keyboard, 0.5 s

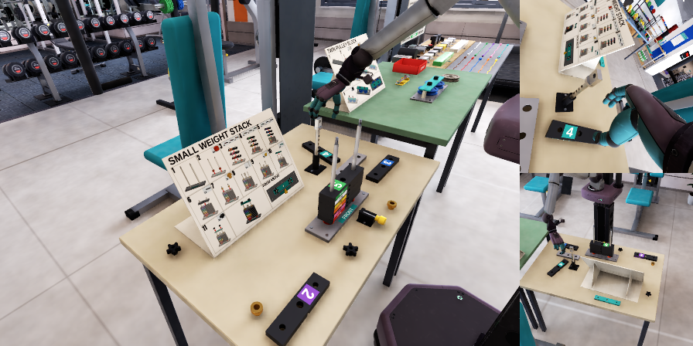R 219 456 1040, -6 99 10, -96 -3 -28, 61, tips 15 9 125, 23 85 126, 6 85 126, -10 40 66, -21 39 60. Base. Camera 640, -3 56 83, 100 5 0

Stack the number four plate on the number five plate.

> f86 w28 q11
